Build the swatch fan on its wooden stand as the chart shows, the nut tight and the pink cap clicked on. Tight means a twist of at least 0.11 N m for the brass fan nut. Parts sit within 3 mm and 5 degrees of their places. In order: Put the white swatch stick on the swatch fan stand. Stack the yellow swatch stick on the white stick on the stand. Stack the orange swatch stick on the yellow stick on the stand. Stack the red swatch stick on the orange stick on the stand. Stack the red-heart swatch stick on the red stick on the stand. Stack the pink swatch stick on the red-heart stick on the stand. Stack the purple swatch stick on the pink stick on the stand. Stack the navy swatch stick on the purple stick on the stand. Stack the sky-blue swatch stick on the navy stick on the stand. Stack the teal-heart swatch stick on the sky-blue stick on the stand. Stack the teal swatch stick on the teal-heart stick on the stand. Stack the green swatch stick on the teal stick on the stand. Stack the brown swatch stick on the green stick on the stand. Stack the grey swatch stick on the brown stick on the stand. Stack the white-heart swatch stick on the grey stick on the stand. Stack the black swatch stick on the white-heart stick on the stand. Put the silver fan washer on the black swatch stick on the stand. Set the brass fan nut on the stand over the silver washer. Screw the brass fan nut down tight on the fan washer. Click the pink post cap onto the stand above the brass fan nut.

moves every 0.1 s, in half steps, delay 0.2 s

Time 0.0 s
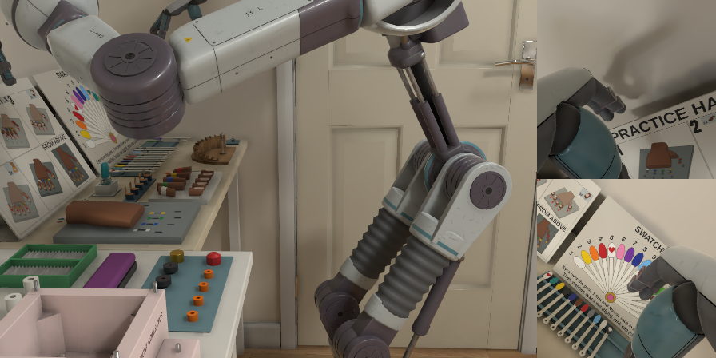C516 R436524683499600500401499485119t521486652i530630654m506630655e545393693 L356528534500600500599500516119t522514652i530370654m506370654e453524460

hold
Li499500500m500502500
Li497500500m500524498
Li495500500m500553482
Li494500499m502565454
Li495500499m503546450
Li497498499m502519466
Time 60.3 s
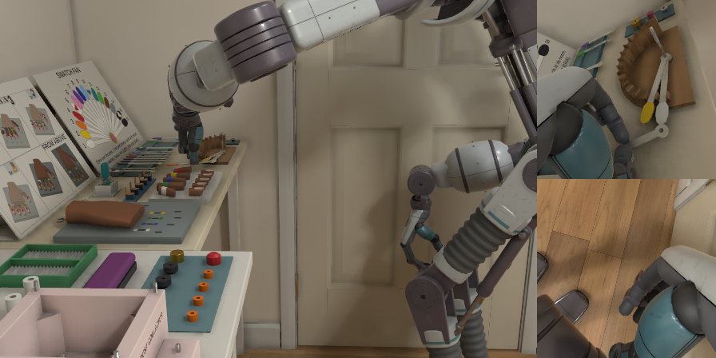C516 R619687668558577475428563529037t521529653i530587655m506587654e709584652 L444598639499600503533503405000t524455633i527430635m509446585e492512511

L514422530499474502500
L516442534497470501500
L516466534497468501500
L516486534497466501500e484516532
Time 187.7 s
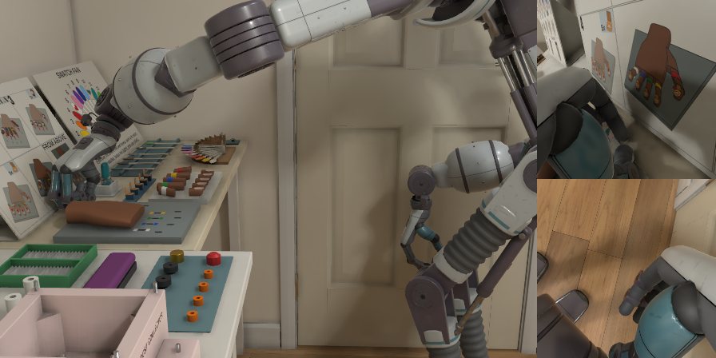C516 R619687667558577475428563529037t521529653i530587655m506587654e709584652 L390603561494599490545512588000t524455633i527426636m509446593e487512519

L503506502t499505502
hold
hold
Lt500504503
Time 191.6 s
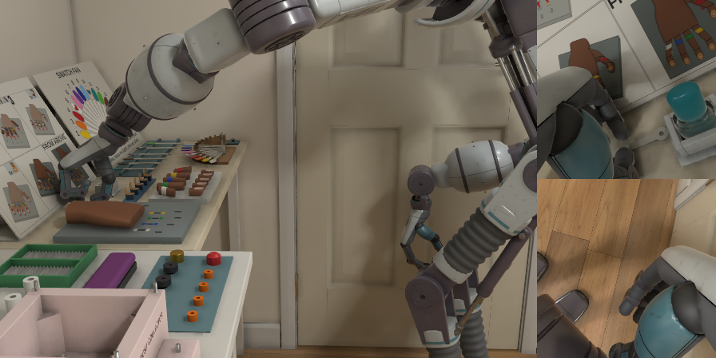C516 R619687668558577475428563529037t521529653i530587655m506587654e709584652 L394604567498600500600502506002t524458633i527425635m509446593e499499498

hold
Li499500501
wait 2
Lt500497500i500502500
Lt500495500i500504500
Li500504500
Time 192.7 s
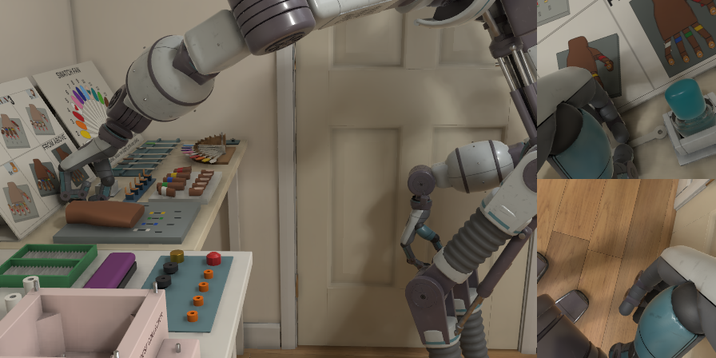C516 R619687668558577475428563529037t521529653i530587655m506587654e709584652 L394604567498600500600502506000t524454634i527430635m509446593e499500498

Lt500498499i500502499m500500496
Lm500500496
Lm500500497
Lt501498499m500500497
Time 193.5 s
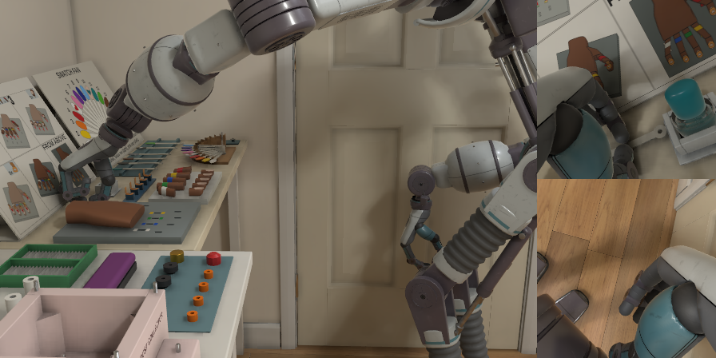C516 R619687667558577475428563529037t521529653i530587655m506587654e709584652 L394603567498600500600502506000t524454633i527430635m509446586e499500498

L502436504500502500500
L506424509500504500500
L514418526500510500500
L527424551498518499500
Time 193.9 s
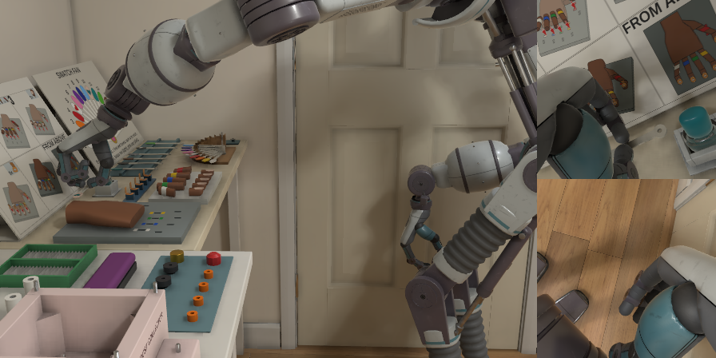C516 R619687668558577475428563529037t521529653i530587655m506587654e709584652 L394592567497600500600503506000t524454633i527430635m509446586e501496495

L536440569498526499500
L540460578498532499500
L539476580498536499500
L537490574499538497500
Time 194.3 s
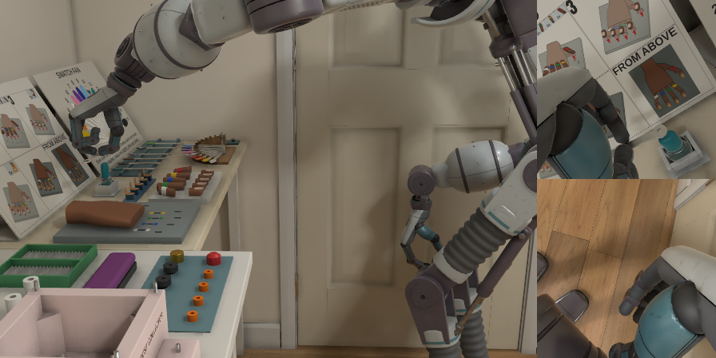C516 R619687668558577475428563529037t521529653i530587655m506587654e709584652 L400577579497600499600503491000t524454633i527430635m509446586e503492493

L535496568501536498500
L532498564500536500500e492500509
L535498563500538500500e486496515
L532498564501536498500e485500516
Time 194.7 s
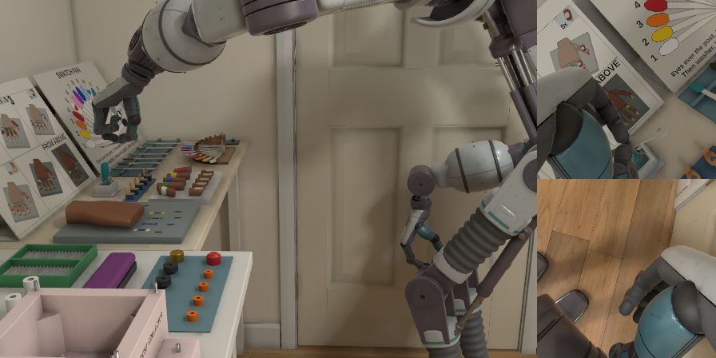C516 R619687668558577475428563529037t521529653i530587655m506587654e709584652 L408574595497600499593502464000t524454633i527430635m509446586e501493494

L533500562501536498500e486510517
L533498562500536500500
L533502562500536500500
L532500564501538498500
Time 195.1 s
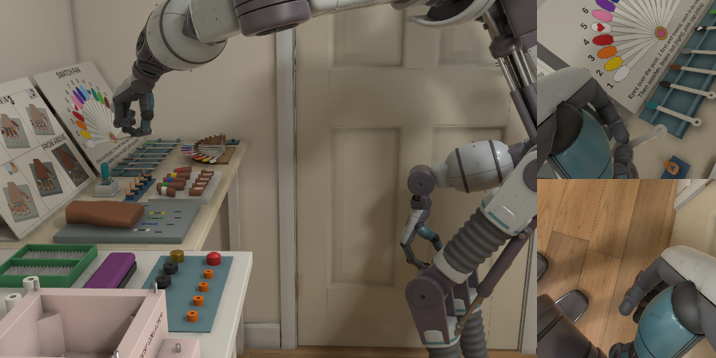C516 R619687668558577475428563529037t521529653i530587655m506587654e709584652 L415574609497600499580502440000t524454633i527430635m509446586e498494498

L533498562501538498500
L533498562500536500500
L533498562500536500500
L532498564500536500500e474508536
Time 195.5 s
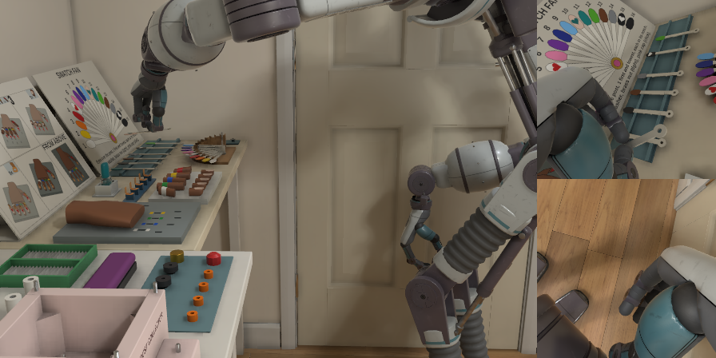C516 R619687667558577475428563529037t521529653i530587655m506587654e709584652 L423574623496600500560502420000t524454633i527430635m509446586e495496502

L531500563500536500500
L531498563500536500500
L533498562500536500500
L533500562500536500500
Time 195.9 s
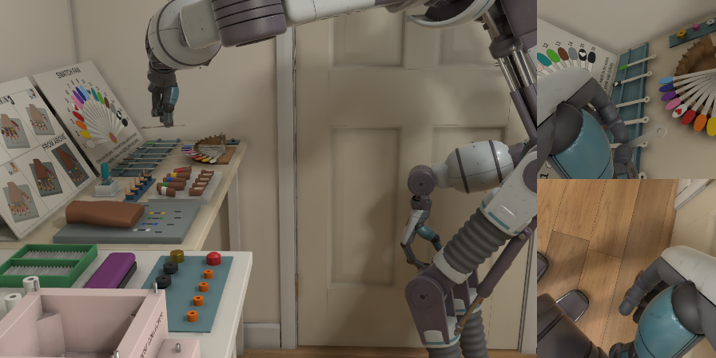C516 R619687667558577475428563529037t521529653i530587655m506587654e709585652 L429573637495600500536502407000t524454633i527430635m509446586e489499510

L533500562501536498500
L532498564500536500500e474514555
L532498564500536500500e475508553
L534500565500536500500
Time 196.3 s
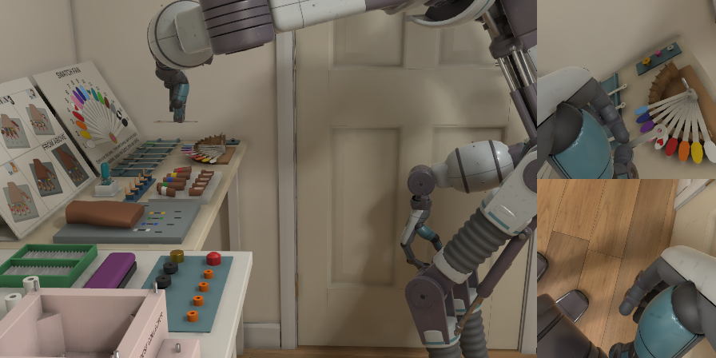C516 R619687668558577475428563529037t521529653i530587655m506587654e709585652 L436573650495600502509502400000t524454633i527430635m509446586e484502519

L536506566500534500500
L537510572500528500500
L535516568500520500500
L529520557500510500500
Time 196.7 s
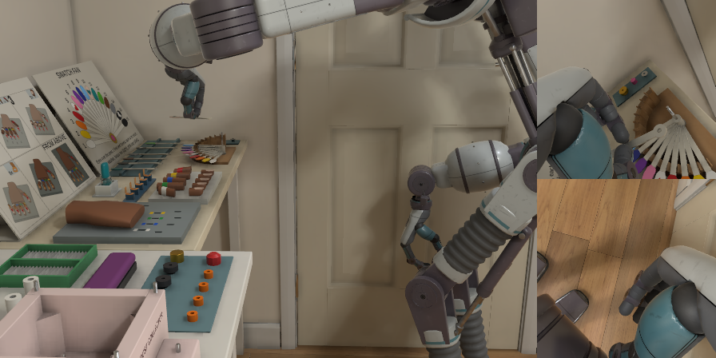C516 R619687667558577475428563529037t521529653i530587655m506587654e709584652 L444574665495600503483502401000t524454633i527430635m509446586e479506532

L523518541e491508535
L517514528
L510508518
hold
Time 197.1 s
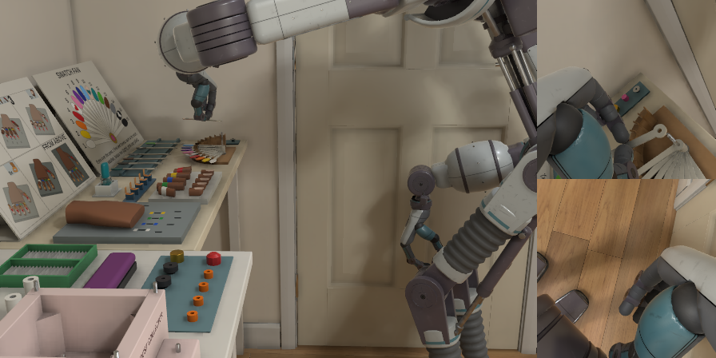C516 R619687668558577475428563529037t521529653i530587655m506587654e709584652 L450578676495600502477501403000t524454633i527430635m509446586e476509543

hold
hold
hold
L500504500501500506500
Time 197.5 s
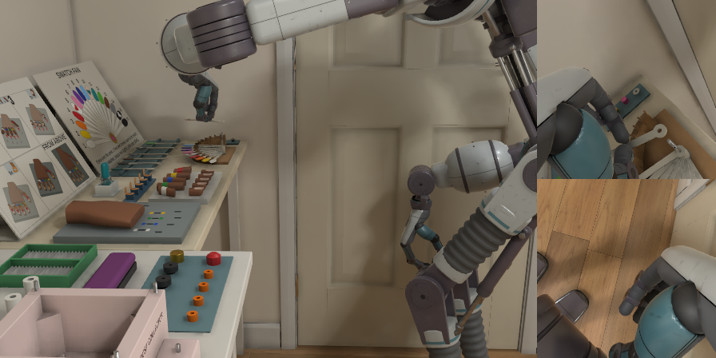C516 R619687668558577475428563529037t521529653i530587655m506587654e709584652 L451578678495600503477502403000t524454633i527430635m509446586e476510544

L500508500503498509500
L501510498502498511500
L499508497502498511500
L500508500502498508500
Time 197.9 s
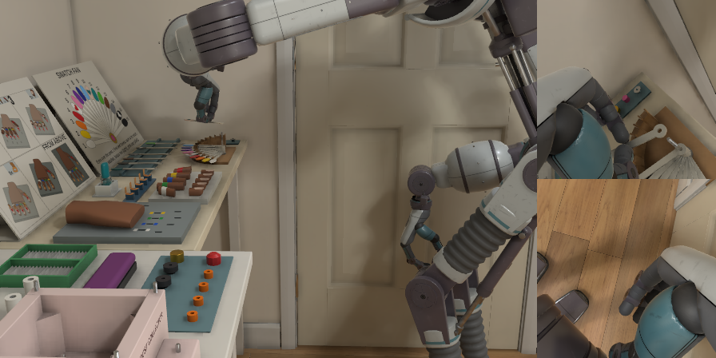C516 R619687668558577475428563529037t521529653i530587655m506587654e709584652 L450579678491599504477502403000t524454633i527430635m509446586e476510543

L500510500
L502514501
L502516501
L499516502
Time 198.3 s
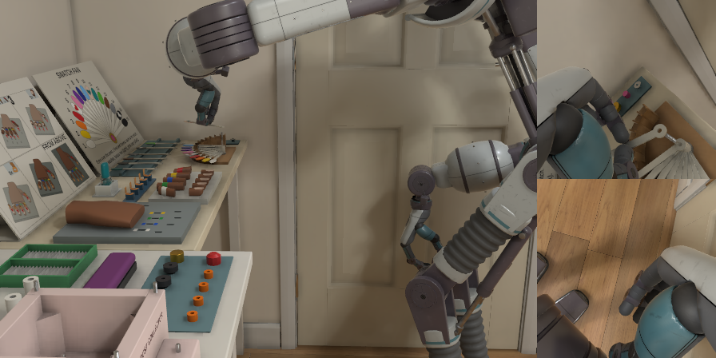C516 R619687668558577475428563529037t521529653i530587655m506587654e709584652 L450582678486599505478501402000t524454633i527430635m509446586e476511542

L499512502
L500510500
L500506500
L500504500
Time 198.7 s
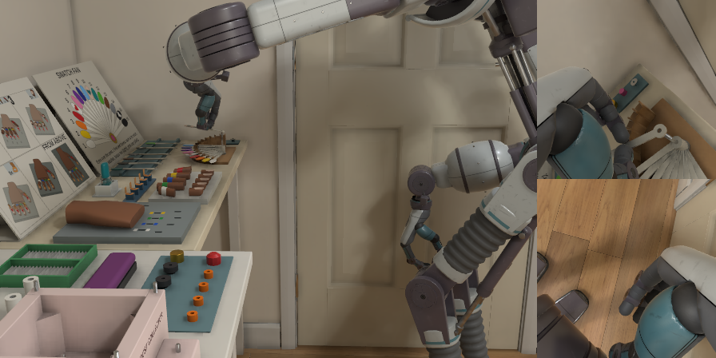C516 R619687668558577475428563529037t521529653i530587655m506587654e709584652 L450585678486599505478501402000t524454633i527430635m509446586e477512543

L501502503
L499502502
L498502499
L499502497
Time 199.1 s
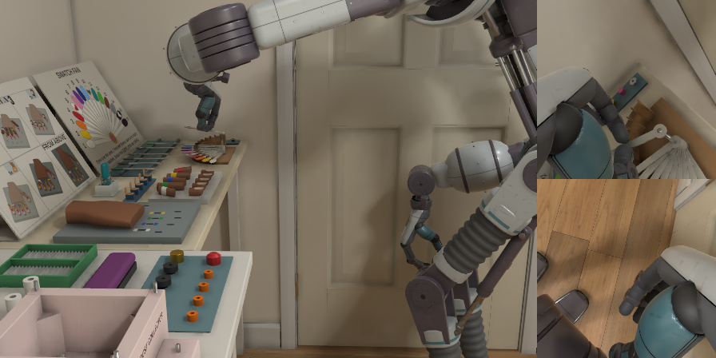C516 R619687668558577475428563529037t521529653i530587655m506587654e709584652 L450585678486599505478501402000t524454633i527430635m509446586e477513543

L501502496
L501502498
L502502501
hold
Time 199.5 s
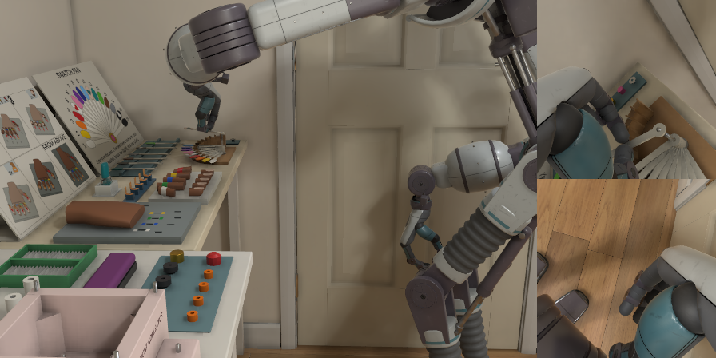C516 R619687668558577475428563529037t521529653i530587655m506587654e709584652 L450586678486599505478501402000t524454633i527430635m509446586e477513543

L501502503
L499504502
L498506499
hold
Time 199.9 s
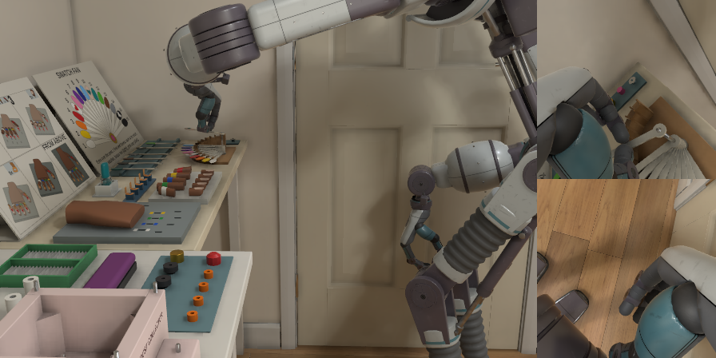C516 R619687668558577475428563529037t521529653i530587655m506587654e709584652 L450586678486599505478501402000t524454633i527430635m509446586e477513543

hold
hold
L502504501504502498500
L500512500506504494500
L498528499505504496500e503510499
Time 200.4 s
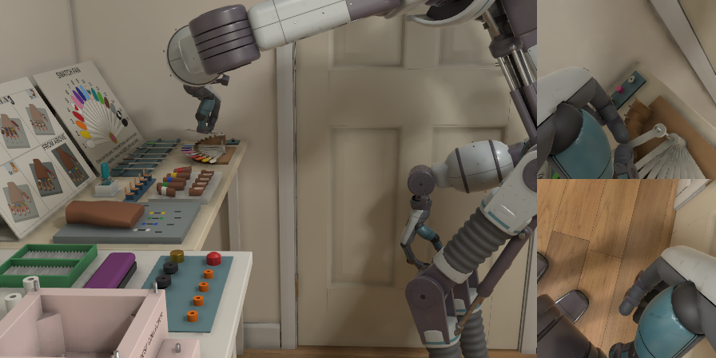C516 R619687668558577475428563529037t521529653i530587655m506587654e709584652 L450587678486599505478501402000t524454633i527430635m509446586e477513543

L500540500t499498499e501512506
L500530500
L500510500
hold
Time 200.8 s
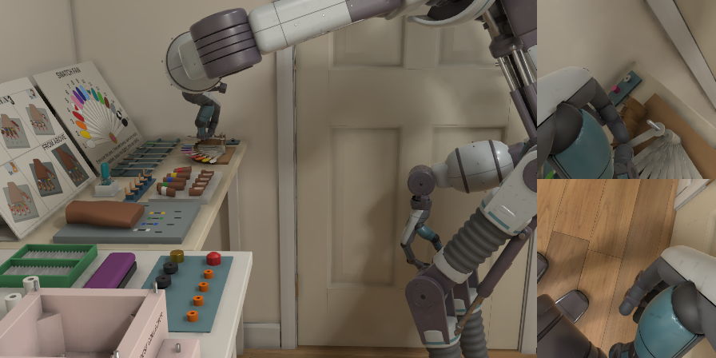C516 R619687667558577475428563529037t521529653i530587655m506587654e709584652 L450592678489599508476505403000t524454633i527430635m509446586e477516543

hold
L501502498503500509500
L501504498507500519500
L504504498507498522500
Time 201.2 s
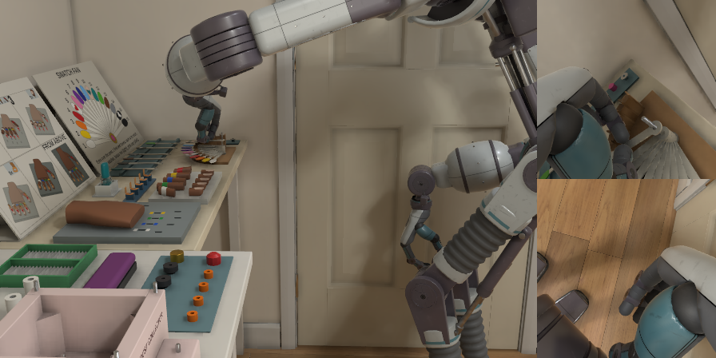C516 R619687668558577475428563529037t521529653i530587655m506587654e709584652 L450594678488599508476505403000t523454633i527430635m509446586e478516542

L504502498507498522500
L503502499506500513500
hold
L500504500
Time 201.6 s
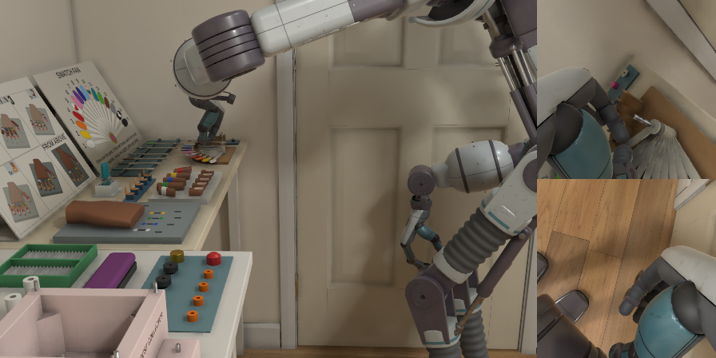C516 R619687667558577475428563529037t521529653i530587655m506587654e709584652 L450594678474596513476506403000t523454633i527430635m509446586e479516539

L500506500
hold
hold
hold
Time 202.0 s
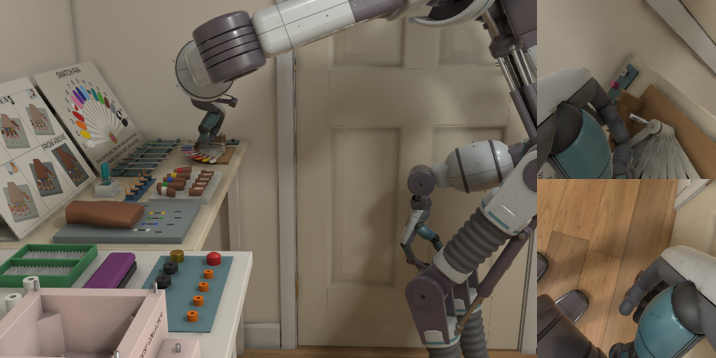C516 R619687668558577475428563529037t521529653i530587655m506587654e709584652 L450595678472595514476507403000t523454633i527430635m509446586e479517538

Lt500499500i500501500
Lt499500500i500501500
Lt500501500i500499500
hold
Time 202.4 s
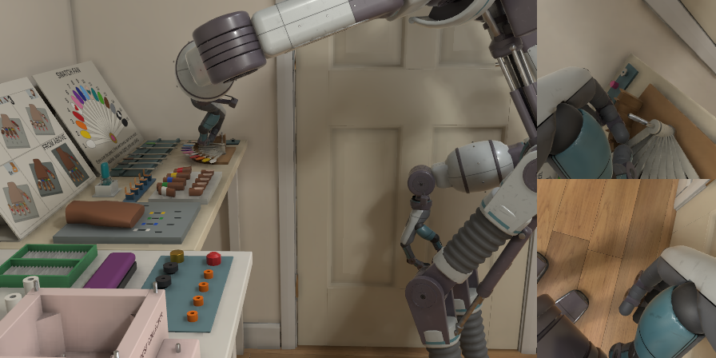C516 R619687668558577475428563529037t521529653i530587655m506587654e709584652 L450595678472595514476507403000t523454633i527430635m509446586e479517538

Lt501502500i500498500
Li500498500m500500503
L500492500i500498500m500500505
L500478500m500500506
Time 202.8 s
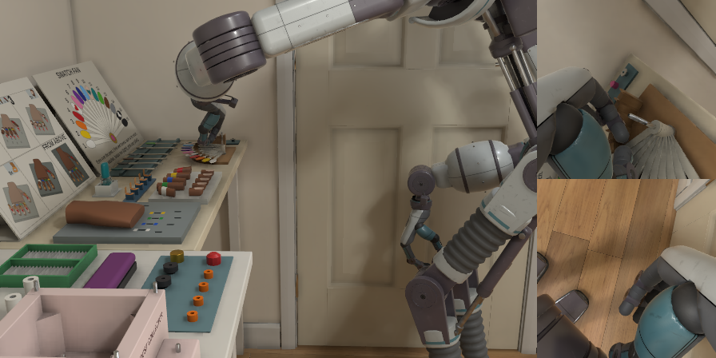C516 R619687668558577475428563529037t521529653i530587655m506587654e709584652 L450595678472595514476507403000t523456633i527429635m509446586e479517538

L498462499
L498448496
L487444484498498496500e495468485
L464446467495494492500m500500501
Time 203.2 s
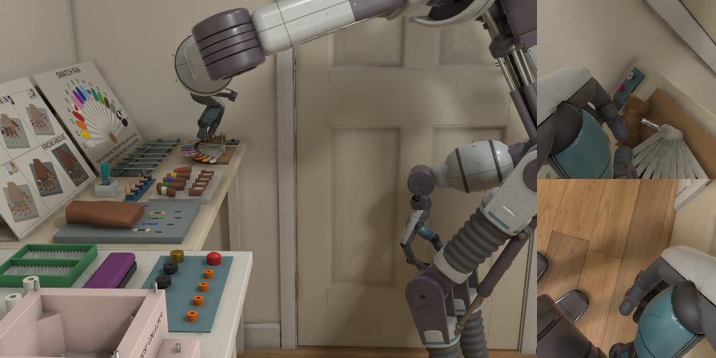C516 R619687668558577475428563529037t521529653i530587655m506587654e709584652 L450589678472595514476507403000t524456633i527427635m509446592e479515537

L446460448496490488500
L434480436495488485500
L426494430495488485500
L426500430495486485500e507486478
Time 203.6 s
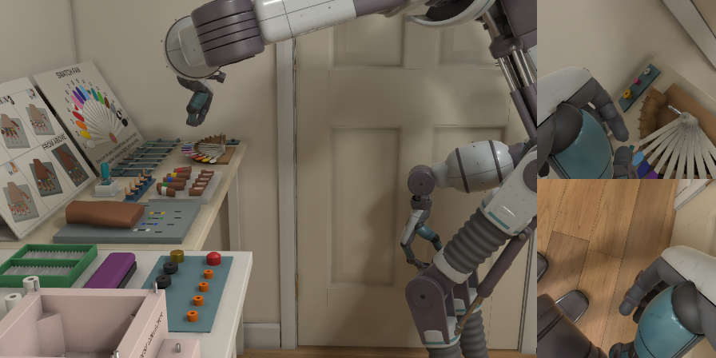C516 R619687668558577475428563529037t521529653i530587655m506587654e709584652 L440579667479597510483506402000t524457633i527427635m509446593e480508531

L425500428495486485500e505486482
L425500428495486485500e504492486
L427506429496486483500e503500492
L426512430496486483500e502500497
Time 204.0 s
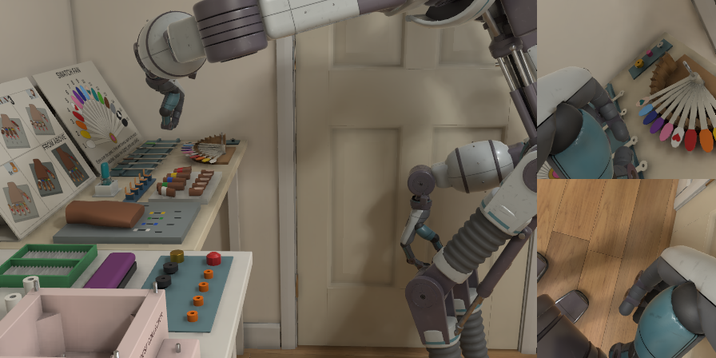C516 R619687668558577475428563529037t521529653i530587655m506587654e709584652 L426579653488599506492505400000t524457633i527427635m509446593e481506528

L434528436496490488500
L446544448498492492500
L462556463499494494500
L478556479
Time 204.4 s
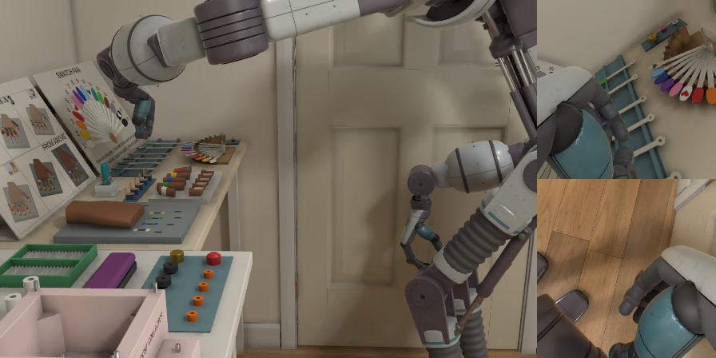C516 R619687668558577475428563529037t521529653i530587655m506587654e709584652 L411585637499600504502504400000t524457633i527427635m509446593e481508527

L488550490
L493538493
L496524495
hold
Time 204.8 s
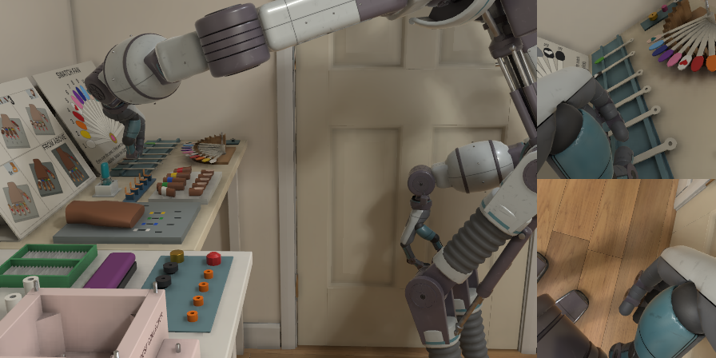C516 R619687668558577475428563529037t521529653i530587655m506587654e709584652 L407595634501600503503503400000t524457633i527427635m509446593e482513529

hold
hold
L499508502
L499516502499500502500
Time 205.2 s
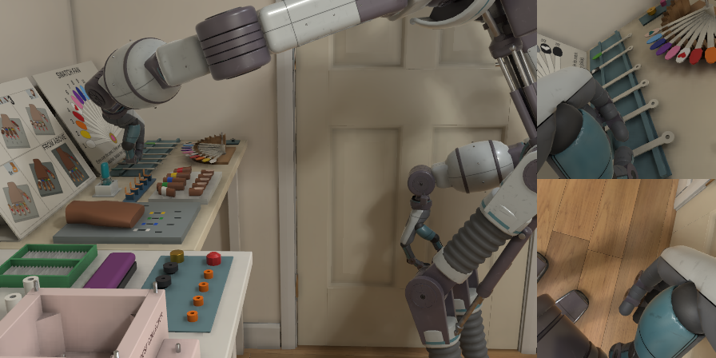C516 R619687668558577475428563529037t521529653i530587655m506587654e709584652 L407596634500600503503503400000t524457633i527427635m509446593e482514530

L500520500
L500516500
L500512500e498498503
L500508500
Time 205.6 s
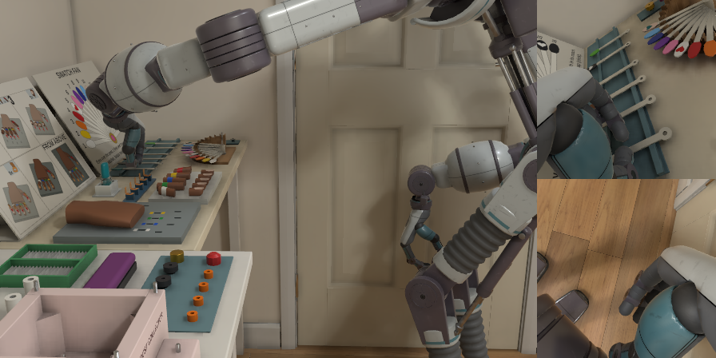C516 R619687668558577475428563529037t521529653i530587655m506587654e709584652 L407600634499600502503502400000t524457633i527427635m509446593e482515531

L500504500
L500504500
L500502500
hold
